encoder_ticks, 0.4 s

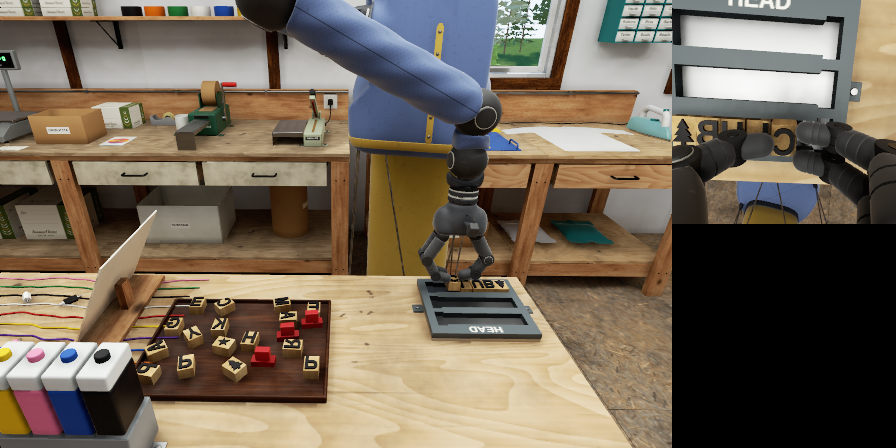R joints 99 1 -117 115 -64 -9 -82, 557 149 43, 13 2 -99, 24 -97 1, 18, tips 0 -21 159, 15 20 160, -15 20 161. Torso joints 722. Base. Camera 1360 93 554, -87 -23 -44, -25 97 0
3180,2060,719,3355,1322,1941,1110,18,0,-21,159,15,20,160,-15,20,161,722,0,0,2048

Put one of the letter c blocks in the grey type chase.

3175,2064,720,3350,1324,1954,1101,3,0,-14,156,15,15,158,-15,14,158,722,0,0,2048
